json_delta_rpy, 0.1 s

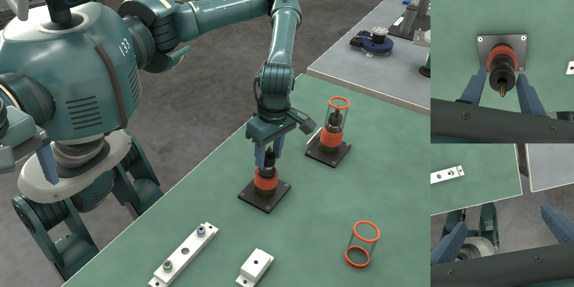R 257 -282 343, 0 0 -100, 0 -100 0, 110. L 376 221 120, 0 0 -100, -25 -97 0, 44. Base. Camera 707 -419 767, -46 61 -65, 80 60 0

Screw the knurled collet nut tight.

{"left": {"position": {"x": 0.4, "y": -0.2, "z": -0.3}, "rotation": {"roll": 0.0, "pitch": 0.0, "yaw": 11.9}}}
